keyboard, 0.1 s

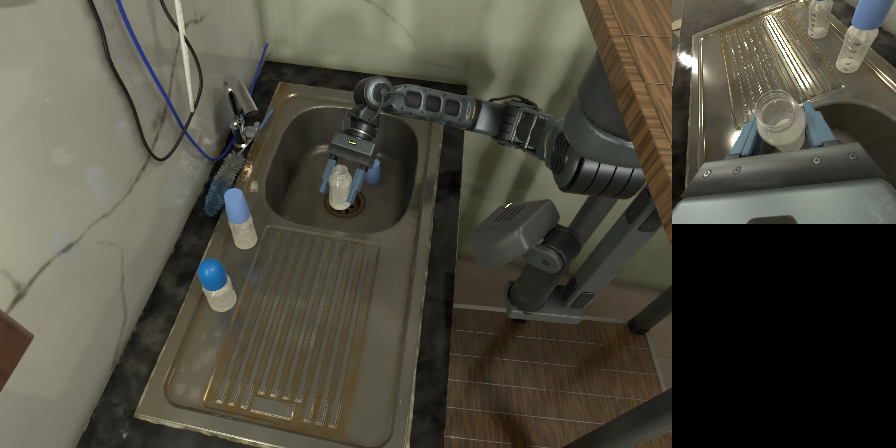R 2 781 653, -35 58 -73, -91 0 43, 53. Camera 868, 0 81 59, 100 0 0

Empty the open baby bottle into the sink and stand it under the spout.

> d9 r1 w14 q1 x5
